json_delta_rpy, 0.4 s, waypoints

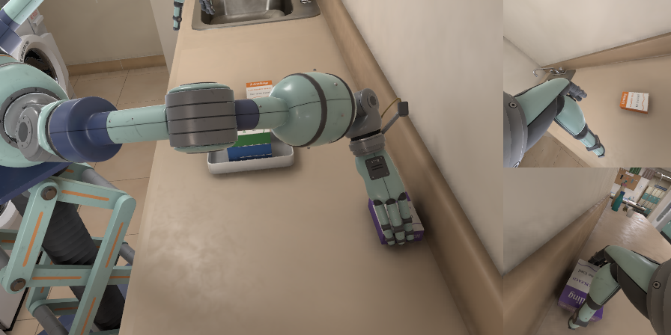R 422 -741 27, 18 -19 -97, -71 -71 1, 96, tips 15 -18 120, 21 109 123, 4 108 125, -12 107 121. L 524 -102 247, 0 0 -100, -100 0 0, 96, tips 15 12 123, 21 -106 124, 4 -106 125, -13 -107 122. Camera -122 -941 650, 51 55 -66, 67 -74 -10

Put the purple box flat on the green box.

{"right": {"position": {"x": 0.2, "y": -0.1, "z": -0.4}, "grip": 0.91, "thumb": {"thumb_x": -0.1, "thumb_y": 9.0, "thumb_z": 3.9}, "index": {"index_x": 0.0, "index_y": -2.4, "index_z": 0.7}, "middle": {"middle_x": 0.0, "middle_y": -8.3, "middle_z": 0.5}, "ring": {"ring_x": 0.1, "ring_y": -8.6, "ring_z": 0.3}}, "left": {"position": {"x": 0.1, "y": -0.1, "z": 0.0}}}
